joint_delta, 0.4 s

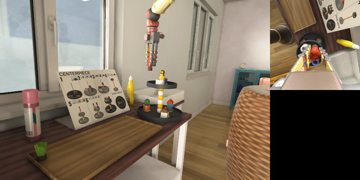R joints 26 33 20 65 1 63 -93, 676 -308 339, 0 1 -100, 92 -39 0, 33. Torso joints 328. Base. Camera 198 611 361, 53 -83 -19, -84 -54 4

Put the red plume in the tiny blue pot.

R573511485478496526429499
